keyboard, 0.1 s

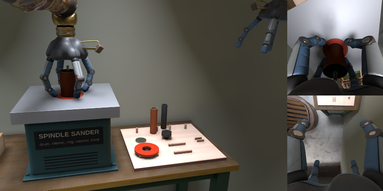R 494 92 982, -11 99 1, 51 5 86, 195, tips 0 -110 179, 109 0 179, 0 109 179, -109 0 179. L -250 231 813, 0 100 0, 63 0 -77, 88, tips 0 54 178, 53 0 179, 0 -54 178, -53 0 179. Base. Camera 475, 1 29 96, 100 -2 0

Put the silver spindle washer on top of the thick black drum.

L> r3
